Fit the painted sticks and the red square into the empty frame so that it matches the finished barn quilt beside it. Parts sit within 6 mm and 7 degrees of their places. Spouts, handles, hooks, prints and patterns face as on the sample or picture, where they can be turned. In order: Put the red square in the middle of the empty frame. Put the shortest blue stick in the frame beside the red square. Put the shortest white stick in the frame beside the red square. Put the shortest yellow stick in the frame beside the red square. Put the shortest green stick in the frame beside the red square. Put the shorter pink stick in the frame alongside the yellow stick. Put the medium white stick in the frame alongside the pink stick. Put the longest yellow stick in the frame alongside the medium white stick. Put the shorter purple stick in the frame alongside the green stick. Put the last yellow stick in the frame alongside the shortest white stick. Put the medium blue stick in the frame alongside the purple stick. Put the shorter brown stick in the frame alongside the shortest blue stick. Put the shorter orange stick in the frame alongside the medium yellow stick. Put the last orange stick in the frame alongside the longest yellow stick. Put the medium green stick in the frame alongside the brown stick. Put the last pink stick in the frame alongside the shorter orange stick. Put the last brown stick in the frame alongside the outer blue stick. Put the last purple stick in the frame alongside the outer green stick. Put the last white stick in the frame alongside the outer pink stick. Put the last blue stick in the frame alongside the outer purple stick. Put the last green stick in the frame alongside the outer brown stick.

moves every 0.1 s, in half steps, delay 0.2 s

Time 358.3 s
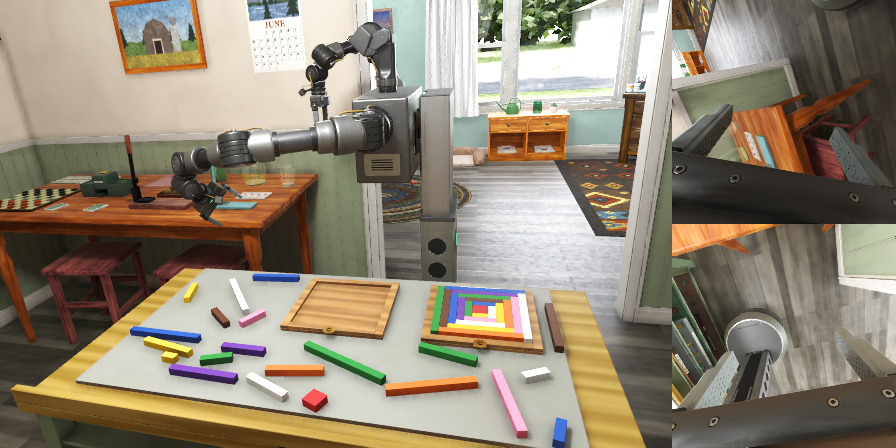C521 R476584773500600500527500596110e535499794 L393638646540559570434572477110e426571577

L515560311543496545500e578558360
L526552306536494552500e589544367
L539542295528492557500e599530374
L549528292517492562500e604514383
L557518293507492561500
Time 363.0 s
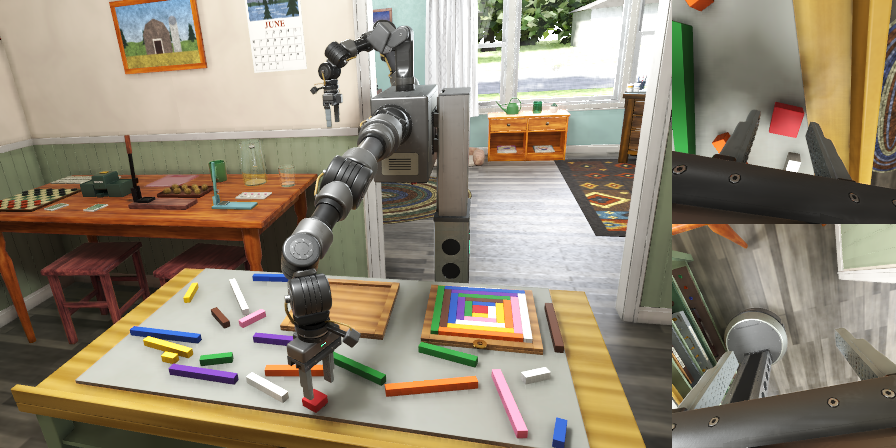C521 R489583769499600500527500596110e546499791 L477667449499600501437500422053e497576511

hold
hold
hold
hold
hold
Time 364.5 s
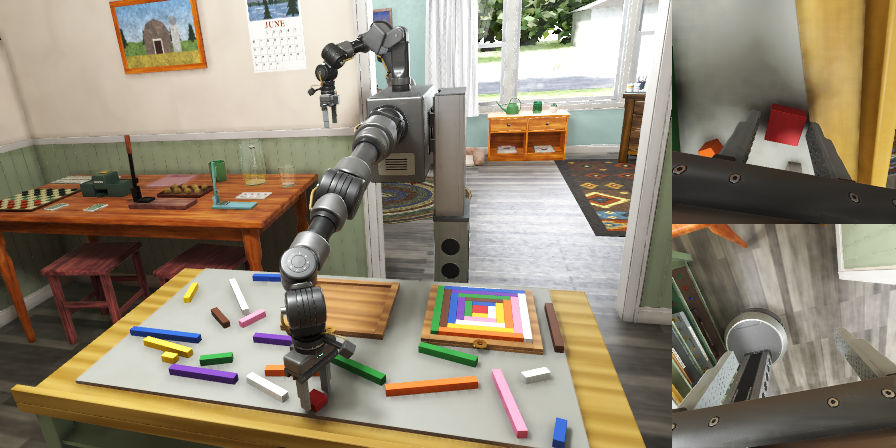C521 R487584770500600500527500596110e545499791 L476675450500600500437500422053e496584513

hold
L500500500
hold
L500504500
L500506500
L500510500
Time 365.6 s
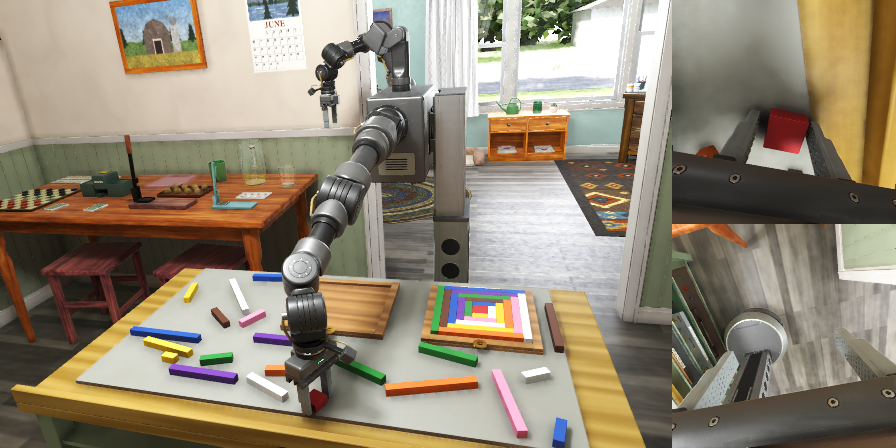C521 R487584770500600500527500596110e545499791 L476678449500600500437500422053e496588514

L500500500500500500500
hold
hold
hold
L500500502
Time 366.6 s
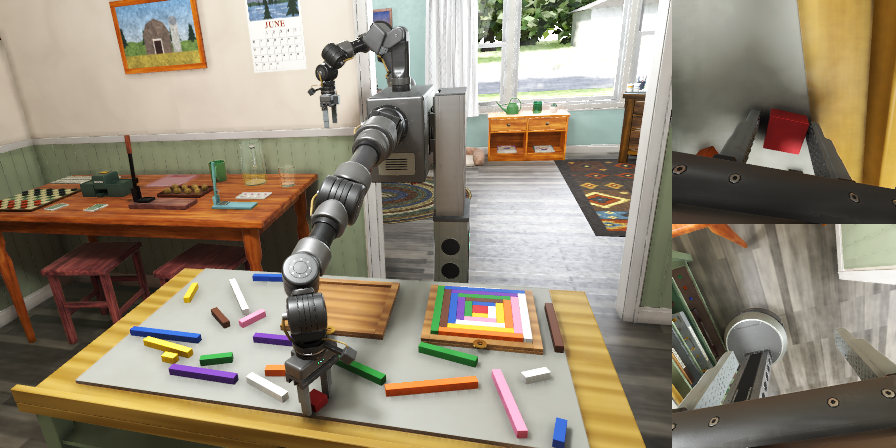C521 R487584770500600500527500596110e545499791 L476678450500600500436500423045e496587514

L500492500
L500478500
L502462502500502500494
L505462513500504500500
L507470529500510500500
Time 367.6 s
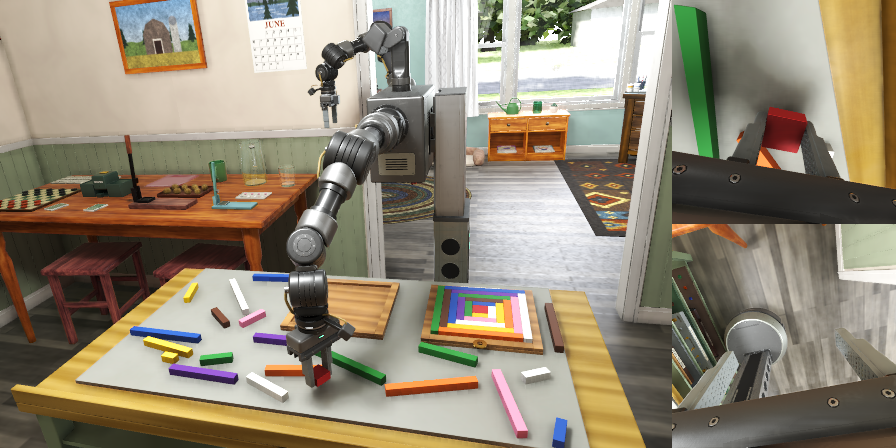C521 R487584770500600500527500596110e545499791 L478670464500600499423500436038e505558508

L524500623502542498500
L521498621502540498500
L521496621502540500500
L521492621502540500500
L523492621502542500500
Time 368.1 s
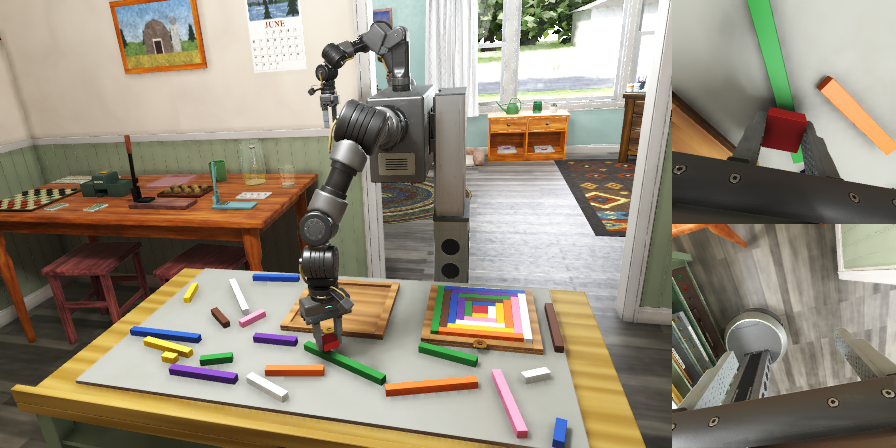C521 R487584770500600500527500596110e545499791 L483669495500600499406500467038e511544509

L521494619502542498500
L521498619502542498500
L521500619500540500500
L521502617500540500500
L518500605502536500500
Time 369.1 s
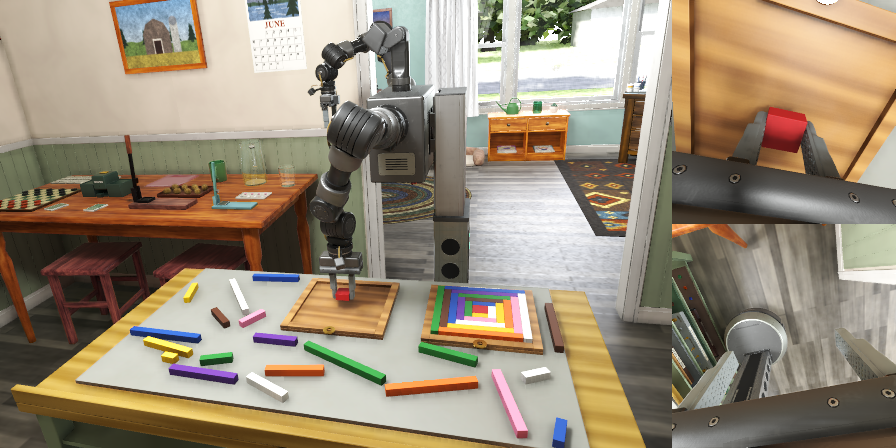C521 R487584770500600500527500596110e545499791 L492669545500600500404500526038e506549509

hold
hold
L496500498
L492502497
L494512497500500498500
L498522498
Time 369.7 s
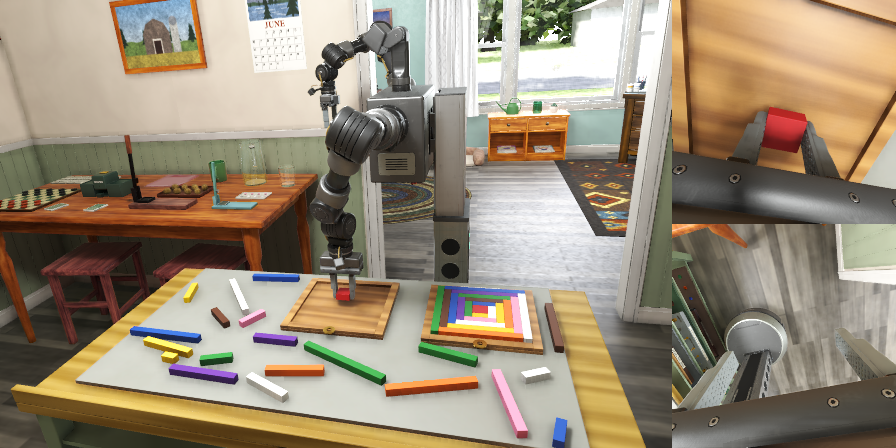C521 R487584770500600500527500596110e545499791 L492670545499600500404499527038e506550509

L500528500
L500526500
L500518500
L500508500500500500510
L500502500500500502506
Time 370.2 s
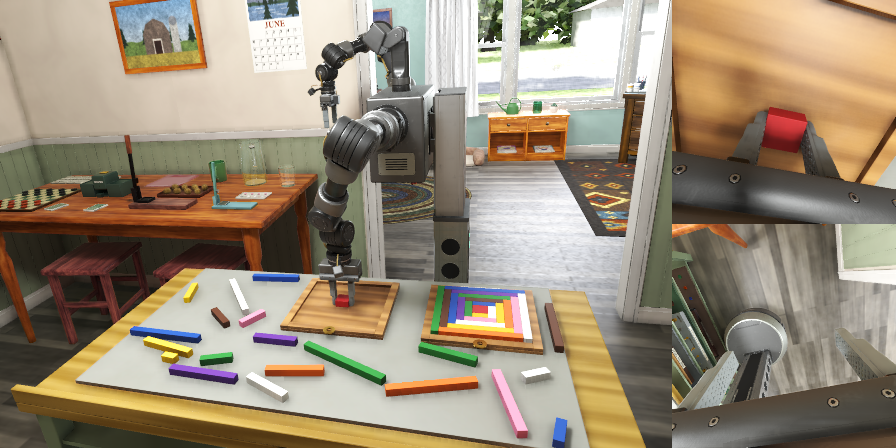C521 R487584770500600500527500596110e545499791 L491675545501600500404500527038e504555509

hold
hold
L500496500
L500480500
L500462500
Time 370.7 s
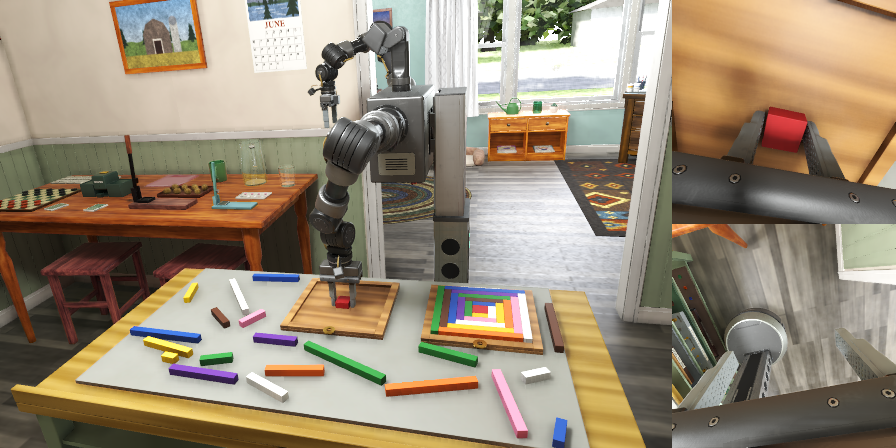C521 R487584770500600500527500596110e545499791 L491675545500600500404500527044e504555509

L500456496500496500500
L499464490500490500500
L498480480500482498500
L495494471500474498489e514484500
L494500461500466500500
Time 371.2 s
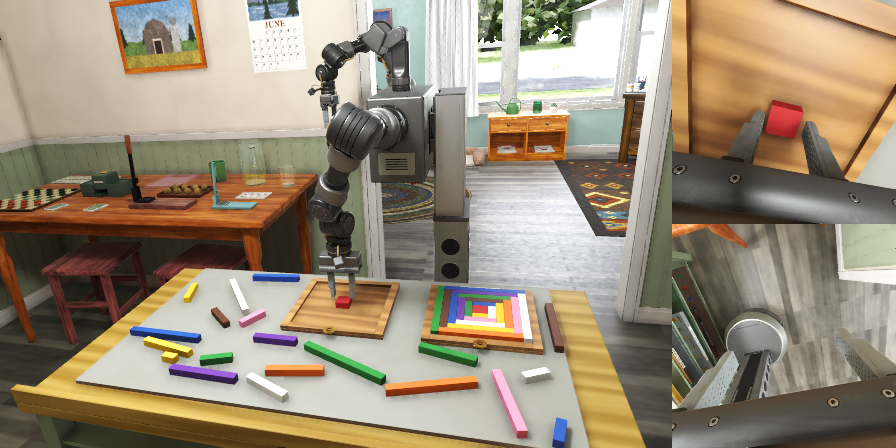C521 R487584770500600500527500596110e545499791 L491667543500600500402500521044e507547509

L497500455500462500500
L497500453500460500500
L497500453500460500500
L495500453500458500500
L495500451498458500500
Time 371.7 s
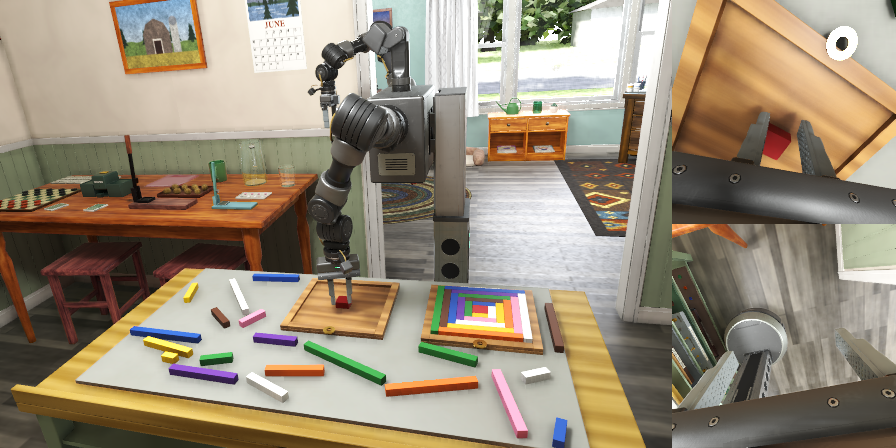C521 R487584770500600500527500596110e545499791 L490667532500600500401500488033e510542510

L495500451498460500500
L495500453500460500500
L495498453500458500500
L495498453500458500500
L495500453500460500500
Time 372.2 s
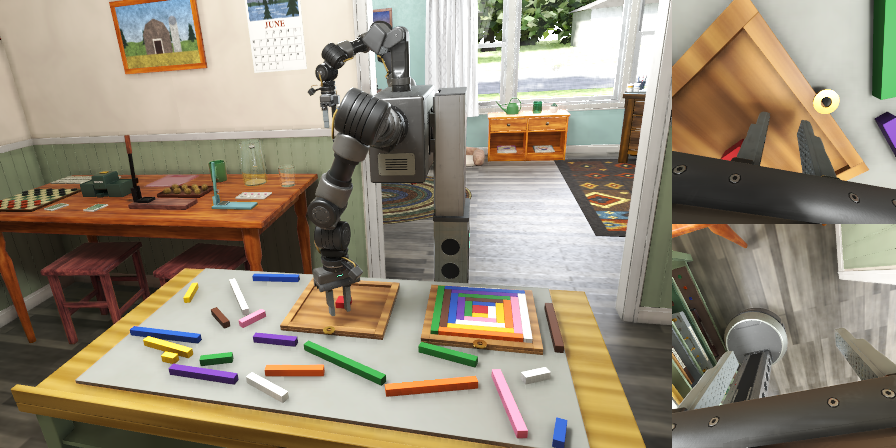C521 R487584770500600500527500596110e545499791 L489667520500600500412500453033e512540510

L495500451500460500500
L495500451500458500500
L495500453498458500500
L495500453498460500500
L495500453500460500500
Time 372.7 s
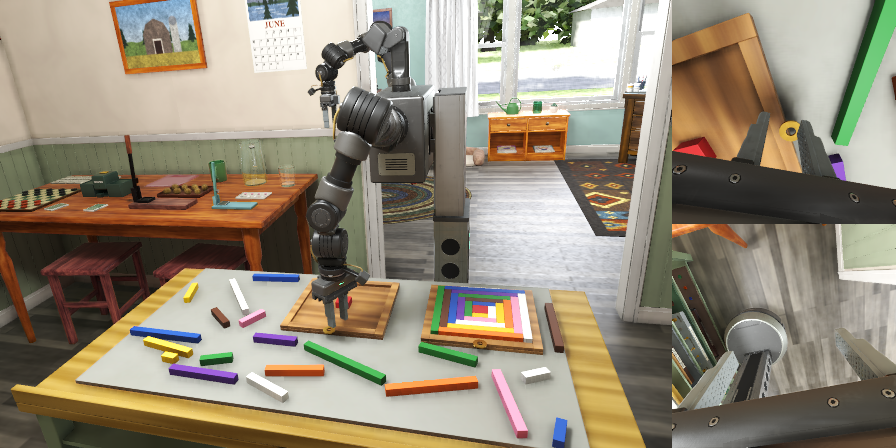C521 R487584770500600500527500596110e545499791 L488667508501600500435501424033e513540510

L495506453500460502500
L495512453500460500500
L495510453500458500500
L495504453500458500500
L495500453498460500500
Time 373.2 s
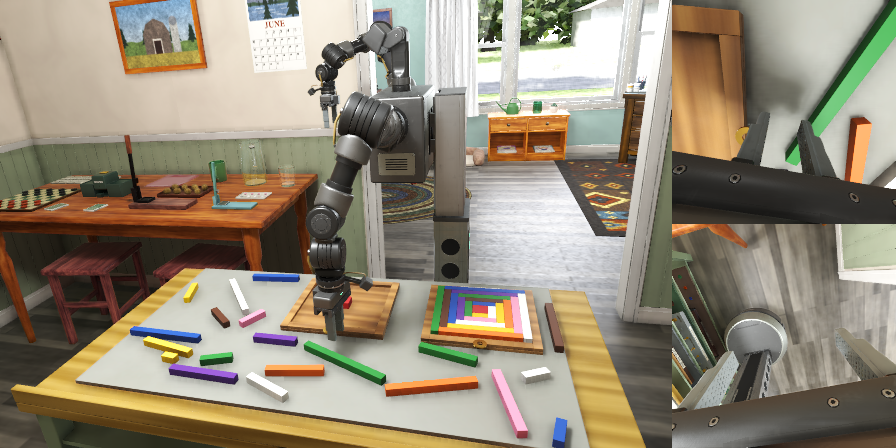C521 R487584770500600500527500596110e545499791 L486669496500600501466501406033e512543509

L495498453498460500500
L495498453500460500500
L495500451500458500500
L495500451500458500500
L495500453498460500500
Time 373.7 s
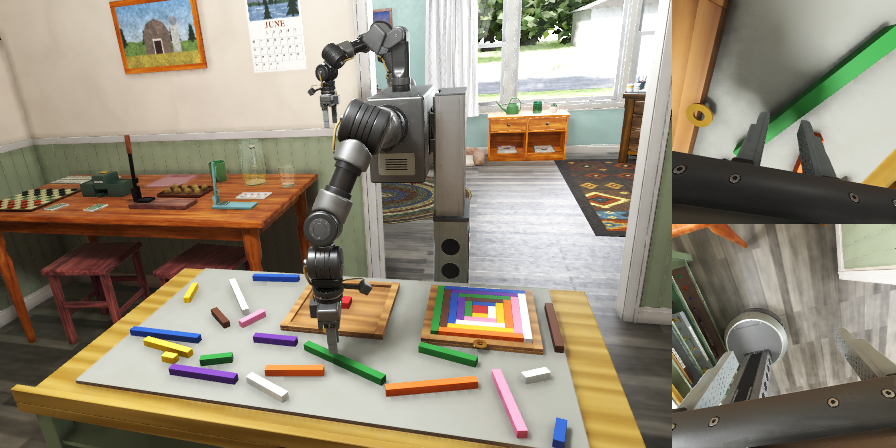C521 R487584770500600500527500596110e545499791 L485669484500600500501500400033e512547508

L495500453498460500500
L495500455500460500500
L495498451500458500500
L495500453500460500500
L495500453498460500500
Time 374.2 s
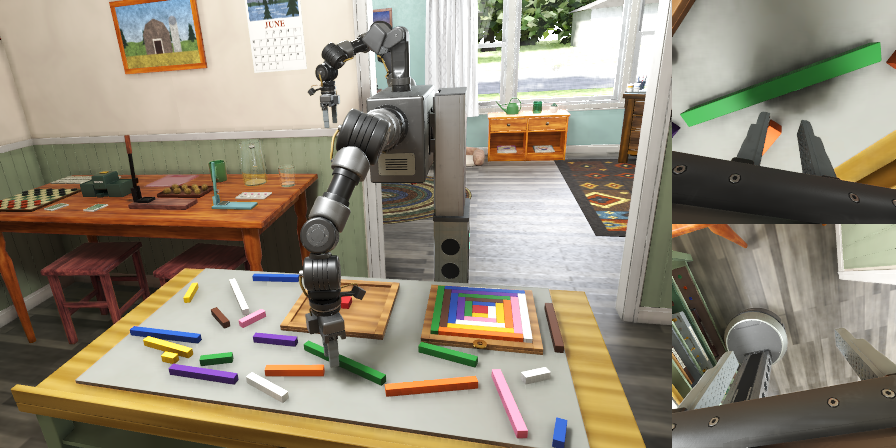C521 R487584770500600500527500596110e545499791 L484669471501600500537500407033e510552508

L495500455498462500500
L497500472500474500500
hold
hold
hold
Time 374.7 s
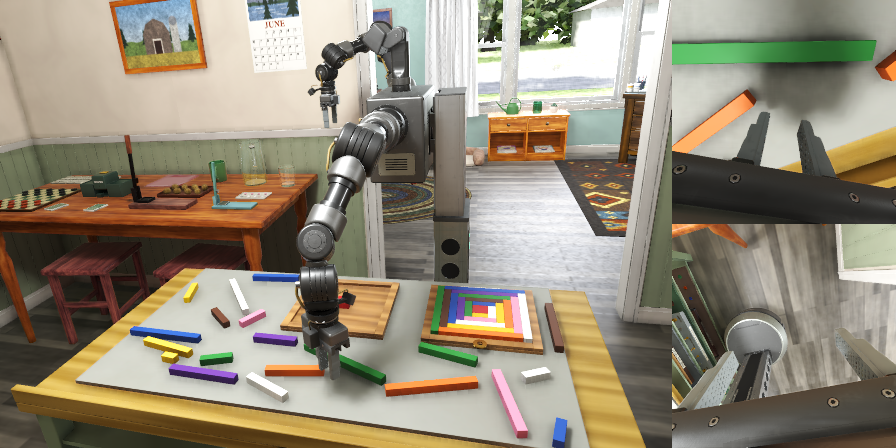C521 R487584770500600500527500596110e545499791 L483669463501600501560500420033e508558507

hold
L498498482500484500500
L496496461500468500500
L495496451498460500500
L495498453498460500500
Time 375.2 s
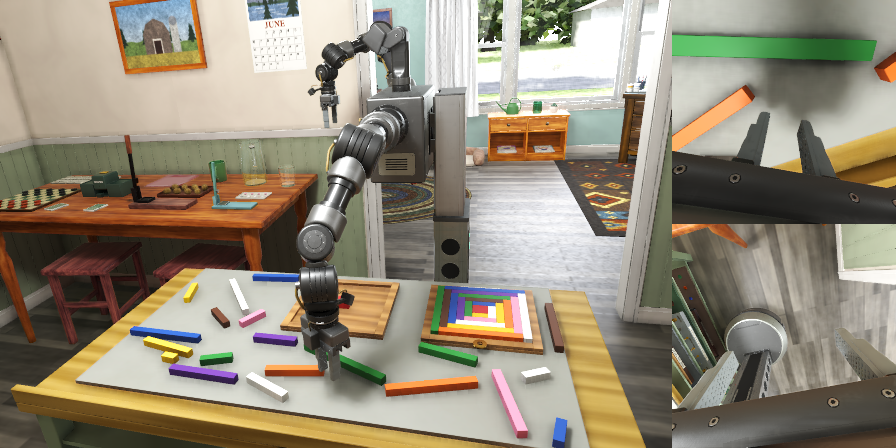C521 R487584770500600500527500596110e545499791 L483668459501600501568500426033e507560508

L497498459500464500500
L496496465500468502500
L497496475500478500500
L498498484500486500500
hold
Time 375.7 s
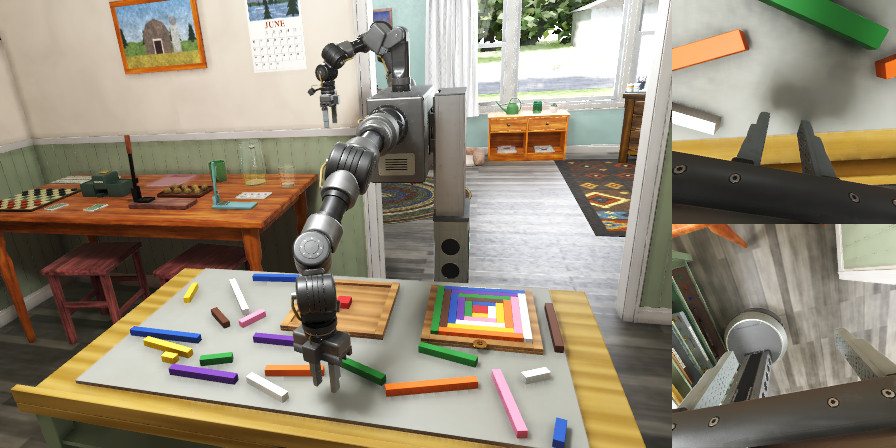C521 R487584770500600500527500596110e545499791 L482668450500600501586500449033e502569509

hold
hold
hold
B498500500
B492500500
B482500500
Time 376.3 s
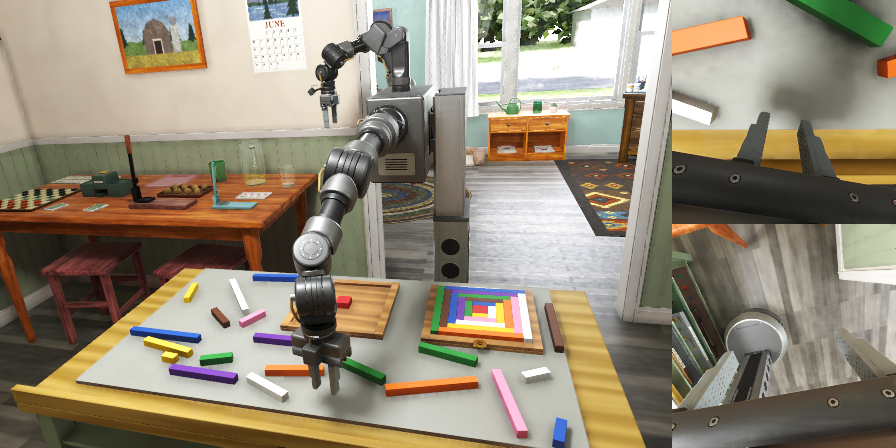C521 R487584770500600500527500596110e545499791 L482668449500600500588500452033e502570509

B472500501
B462500501
B454500501
B447500501
B441500501
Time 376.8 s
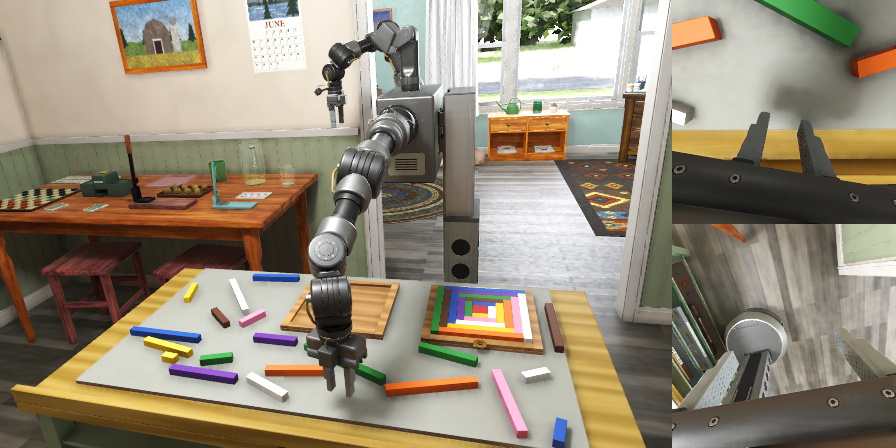C521 R499584766500600500527500596110e560499787 L494668445500600500588500452033e517570505

B436500501
B432500501
B429500502
B427500502
B427500502
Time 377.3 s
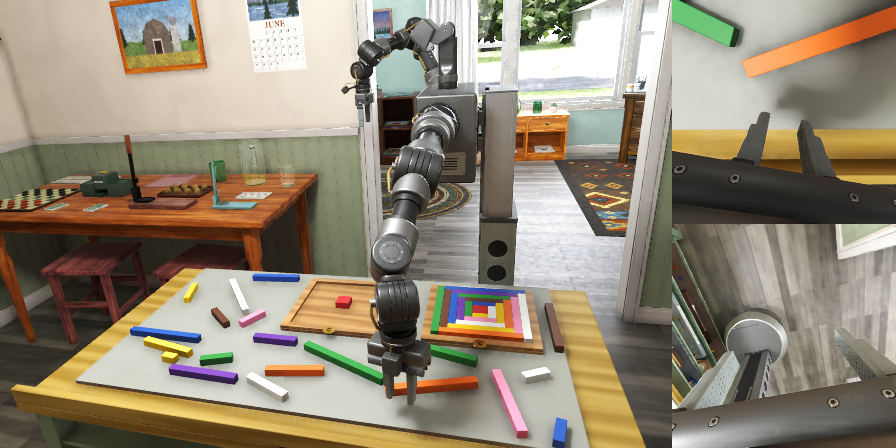C521 R530584757500600500527500596110e592499778 L526668436500600500588500452033e550570495

B430500501
B432500501
B436500501
B441500501
B447500501
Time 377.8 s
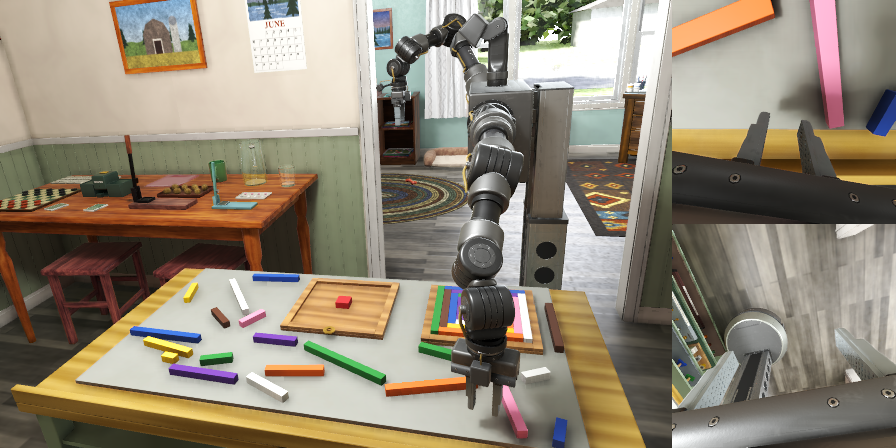C521 R565584747500600500526500597110e626499768 L563668426500600501588500452033e585570486

B455500501
B464500500
B472500500
B482500500
hold
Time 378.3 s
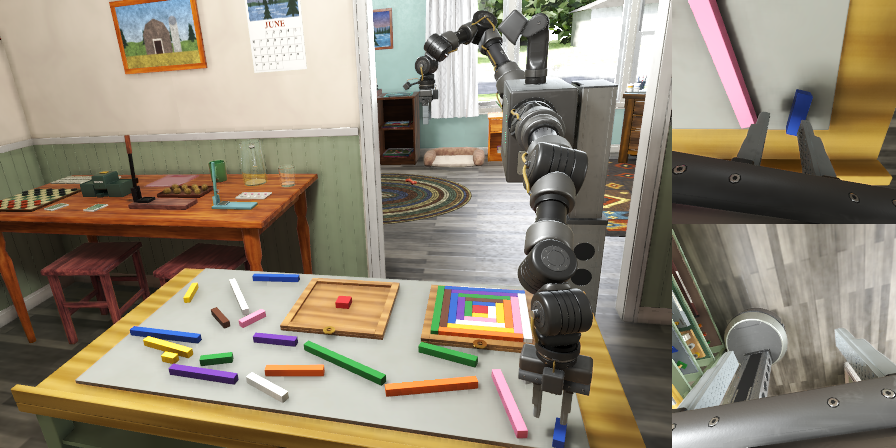C521 R588584741500600500526500597110e647499762 L587668419500600501588500453033e607570480

hold
hold
hold
hold
hold
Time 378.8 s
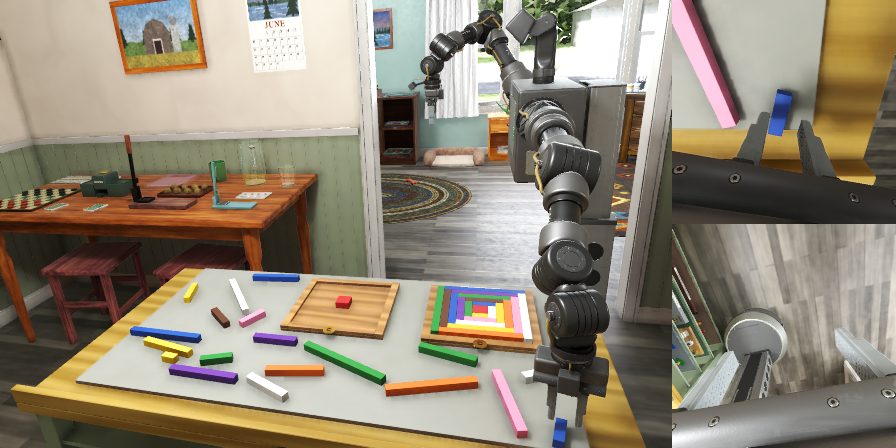C521 R590584740500600500526500597110e649499762 L589668419500600500588500453033e609570479

hold
hold
hold
hold
hold
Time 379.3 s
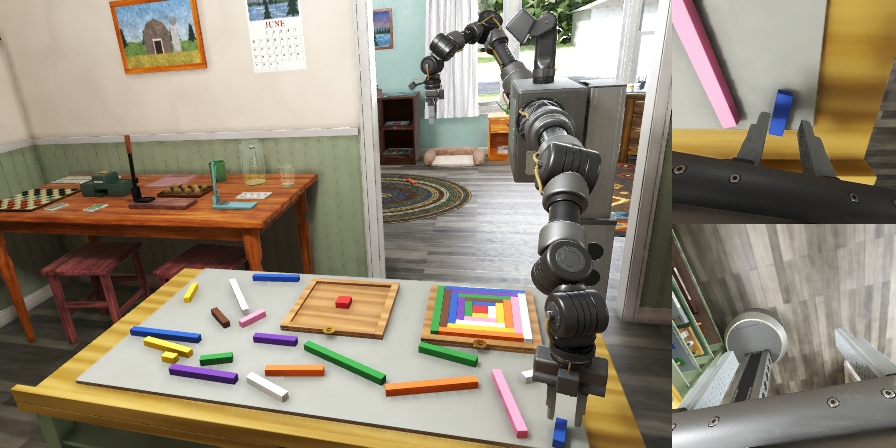C521 R591584740500600500526500597110e649499762 L589668419500600500588500453033e609570479

L498504502
L494510503
L494524503
L498534502
L500530502
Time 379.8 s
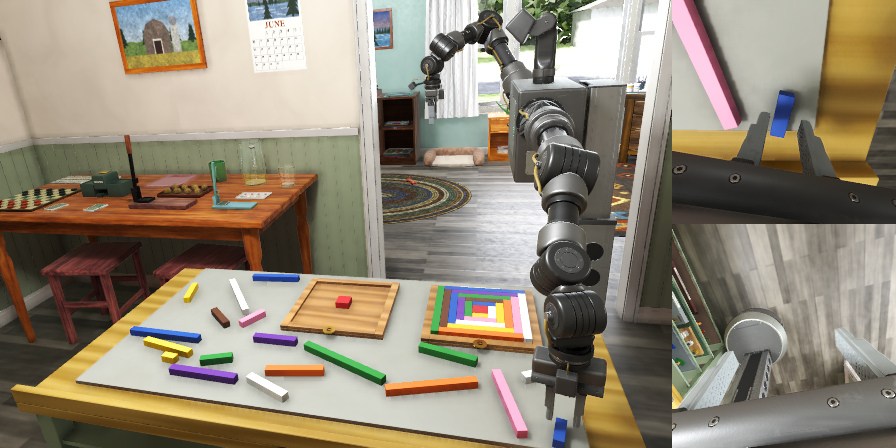C521 R591584740500600500526500597110e649499762 L588669419500600500588500453033e608572480

hold
L500502500
hold
hold
L500500500500500502478
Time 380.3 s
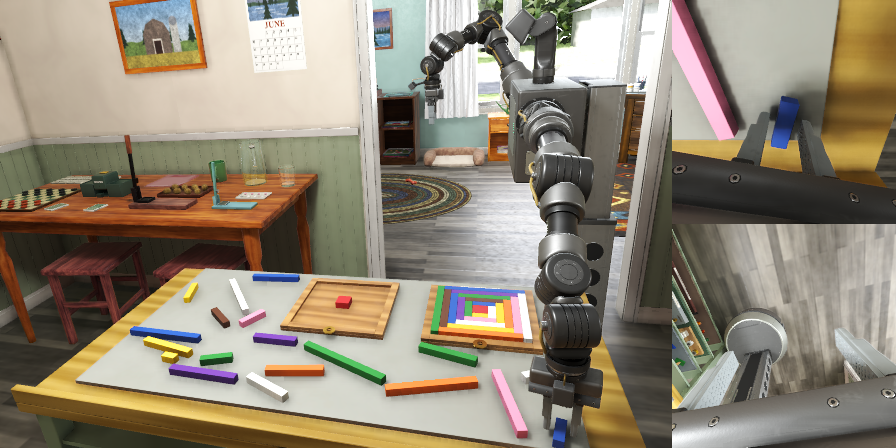C521 R591584740500600500526500597110e649499762 L588674419500600501588500453033e607575480

hold
hold
hold
hold
hold
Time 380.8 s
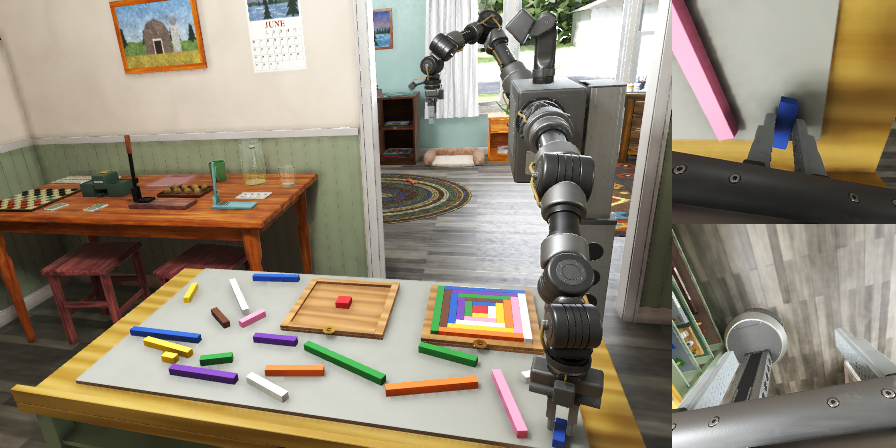C521 R591584740500600500526500597110e649499762 L588674419499600500588501453018e608574480

L500496500
L500478498
L500462502
L499460512500504500500
L495472528500508498500
L486484551500516498500
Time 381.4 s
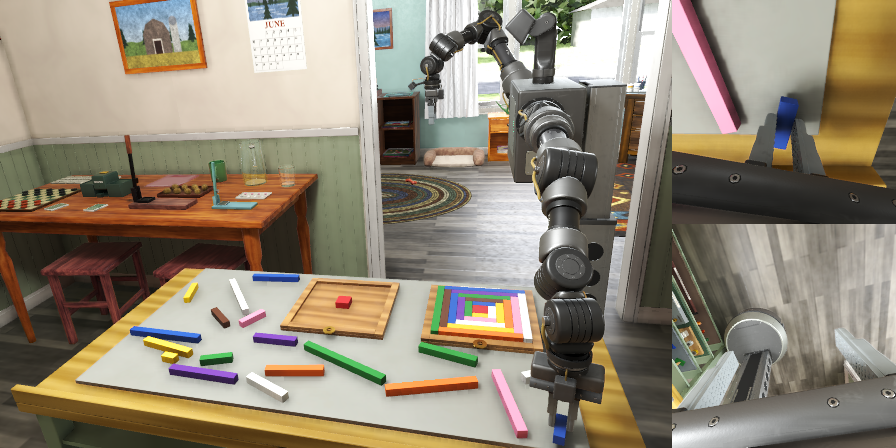C521 R591584740500600500526500597110e649499762 L588669419499600500588501453018e609569479

L478494572500524500500
L473498594500530500500
L470498609502534500500e533458496
L467498617502538500500
L467500617502540500500
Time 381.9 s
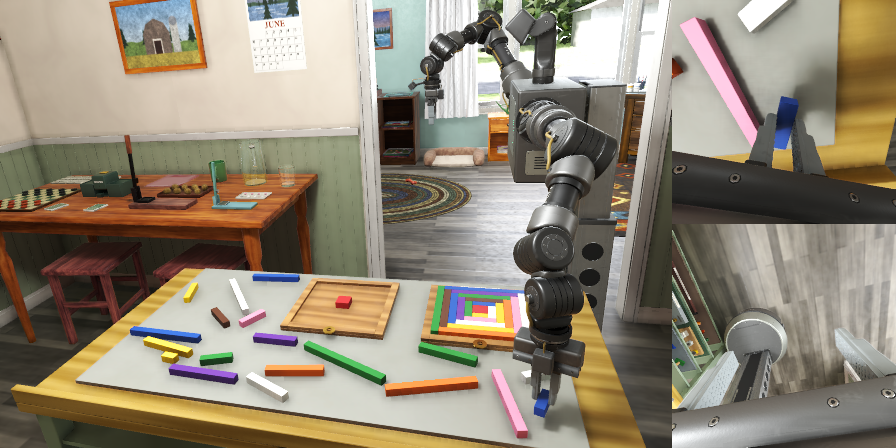C521 R591584740500600500526500597110e649499762 L583666436500600499578500437018e616557478

L467498615500538498500
L467496617500538500500
L467492617502538500500
L467490617502538500500
L467494617502538500500
